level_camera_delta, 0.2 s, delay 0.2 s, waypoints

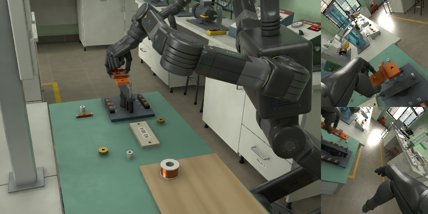R 21 338 1426, 0 100 0, -100 0 0, 96, tips 15 -12 123, 21 106 124, 4 106 125, -13 107 122, -28 104 102. L -139 399 1130, -1 100 0, 94 1 33, 21, tips 15 -22 124, 15 -71 125, 7 -45 63, -10 -43 56, -22 -42 51. Base. Camera 556, 1 42 91, 100 -2 0

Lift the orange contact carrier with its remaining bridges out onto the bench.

R500499500500500500500 L476504453500499499485t501482496i502518496m500500500r500500500l501500500 B500500500
